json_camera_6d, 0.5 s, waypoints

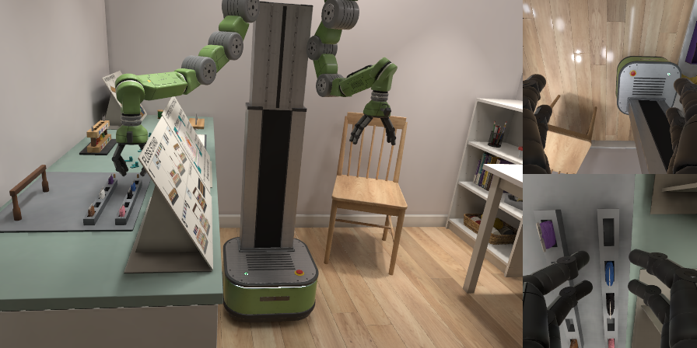R -405 -13 1239, -6 94 34, 99 1 16, 40, tips 18 -28 147, 18 28 147, -18 28 146, -18 -28 147. L 416 -127 1459, -6 94 33, -99 -1 -14, 126, tips 18 74 147, 18 -74 147, -18 -74 147, -18 74 147. Base. Camera 502, 6 -94 -33
{"right": {"position": [-0.405, -0.013, 1.239], "rotation": [-0.146, -0.342, 0.928, 0.987, 0.006, 0.158], "gripper": 0.040, "thumb": [0.018, -0.028, 0.147], "index": [0.018, 0.028, 0.147], "middle": [-0.018, 0.028, 0.146], "ring": [-0.018, -0.028, 0.147]}, "left": {"position": [0.416, -0.127, 1.459], "rotation": [0.125, 0.335, -0.934, -0.990, -0.013, -0.137], "gripper": 0.126, "thumb": [0.018, 0.074, 0.147], "index": [0.018, -0.074, 0.147], "middle": [-0.018, -0.074, 0.147], "ring": [-0.018, 0.074, 0.147]}, "base": [0.000, 0.000, 0.000]}

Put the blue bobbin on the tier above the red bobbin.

{"right": {"position": [-0.402, -0.007, 1.236], "rotation": [-0.146, -0.333, 0.932, 0.987, 0.010, 0.158], "gripper": 0.040, "thumb": [0.018, -0.028, 0.147], "index": [0.018, 0.028, 0.147], "middle": [-0.018, 0.028, 0.146], "ring": [-0.018, -0.028, 0.147]}, "left": {"position": [0.416, -0.127, 1.458], "rotation": [0.125, 0.335, -0.934, -0.990, -0.013, -0.137], "gripper": 0.126, "thumb": [0.018, 0.074, 0.147], "index": [0.018, -0.074, 0.147], "middle": [-0.018, -0.074, 0.147], "ring": [-0.018, 0.074, 0.147]}, "base": [0.000, 0.000, 0.000]}
